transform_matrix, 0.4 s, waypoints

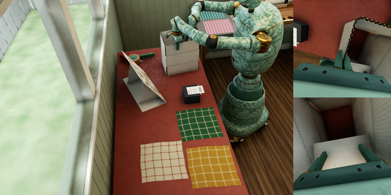R 486 -110 196, 20 4 -98, 17 -99 0, 100. L 589 12 252, 1 -3 -100, 16 -99 3, 3. Base. Camera 743 1640 1353, 6 -72 -70, -99 3 -11
right matrix: 0.965 0.171 0.196 0.486 0.168 -0.985 0.035 -0.110 0.200 -0.001 -0.980 0.196; gripper: 0.100
left matrix: 0.986 0.164 0.011 0.589 0.165 -0.986 -0.033 0.012 0.005 0.035 -0.999 0.252; gripper: 0.003
base: 0.000 0.000 0.000

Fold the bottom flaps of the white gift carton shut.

right matrix: 0.966 0.170 0.196 0.489 0.167 -0.985 0.031 -0.111 0.198 0.003 -0.980 0.229; gripper: 0.080
left matrix: 0.986 0.166 0.022 0.589 0.167 -0.985 -0.034 0.012 0.016 0.037 -0.999 0.253; gripper: 0.000
